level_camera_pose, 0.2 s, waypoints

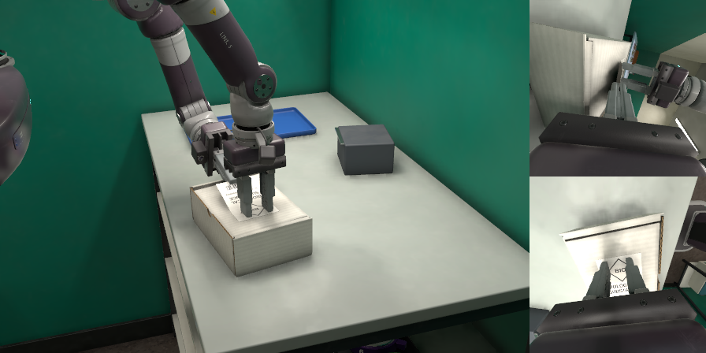R -32 499 932, 0 100 0, -90 0 -43, 30. L -74 487 1016, 41 29 -87, 12 -96 -26, 0. Base. Camera 585, -2 43 90, 100 4 0
R492625483500600500410500457030 L482622504541529413512404474000 B500500500

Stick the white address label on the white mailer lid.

R492625483499600500409499458030 L482622504540529413513404474012
